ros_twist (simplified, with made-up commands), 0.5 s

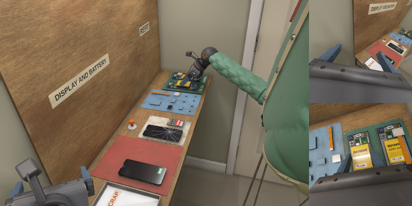R 568 -687 34, 64 5 -77, 8 -100 0, 55. L 534 235 283, 71 -59 -38, -67 -73 -13, 110. Base. Camera 192 428 665, 38 -75 -55, -91 -42 -6

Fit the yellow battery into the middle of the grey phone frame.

right_twist: {linear: {x: -0.001, y: -0.001, z: -0.024}, angular: {x: 0.00, y: 0.00, z: 0.00}}
right_gripper: {position: 0.052}
left_twist: {linear: {x: 0.000, y: 0.000, z: 0.000}, angular: {x: 0.00, y: 0.00, z: 0.00}}
left_gripper: {position: 0.110}
cmd_vel: {linear: {x: 0.000, y: 0.000}, angular: {z: 0.000}}
